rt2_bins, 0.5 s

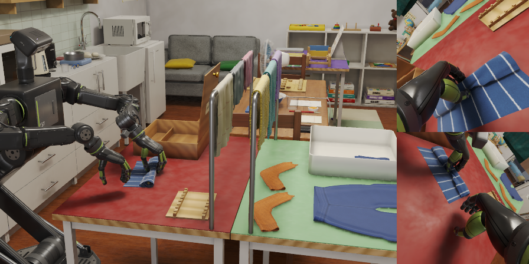R 471 -226 834, 0 0 -100, 76 65 0, 50, tips 15 14 125, 21 79 126, 4 80 125, -12 80 122, -27 82 109. L 550 -18 799, 0 -2 -100, -99 -13 0, 23, tips 15 -28 124, 21 -65 126, 4 -66 125, -13 -61 122, -27 -63 110. Base. Camera 1136 -1748 1527, -22 93 -30, 97 22 -1

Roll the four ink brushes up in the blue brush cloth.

0 128 128 128 128 128 128 121 128 128 128 128 128 128 128 128 128 128 128 128 128 128 128 128 128 134 128 128 130 143 128 136 128 128 121 128 128 121 128 128 117 127 128 118 128 128 128 128
